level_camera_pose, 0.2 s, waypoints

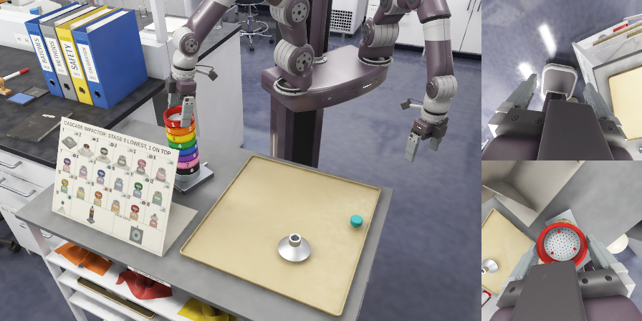R -210 627 1021, -21 97 -11, -48 0 88, 94. L 538 770 990, 0 100 0, -87 0 -49, 94. Base. Camera 877, -2 62 78, 100 4 0
R447657505479597489452500588094 L635693497500600500413500451094 B500500500

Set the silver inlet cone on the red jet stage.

R448651505479597489452499588094
